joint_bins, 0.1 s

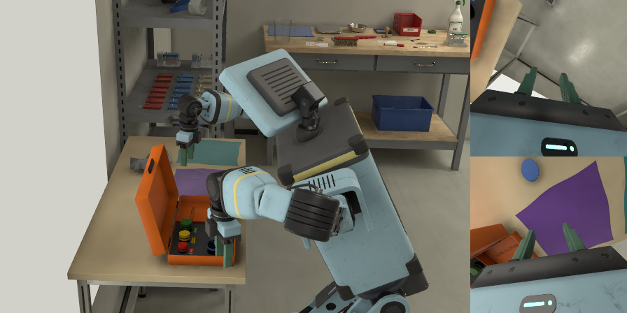R joints 111 65 -73 101 -93 100 -129, 504 -398 118, 5 -2 -100, -28 -96 1, 55. L joints 7 120 33 136 -64 77 -98, 340 294 166, -1 1 -100, -43 90 1, 45. Torso joints 394. Base. Camera 295 1613 1052, 2 -91 -41, -100 -3 3

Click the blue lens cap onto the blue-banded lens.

126 119 127 111 122 124 124 128 128 128 128 128 128 128 128 104 128 128 128 128
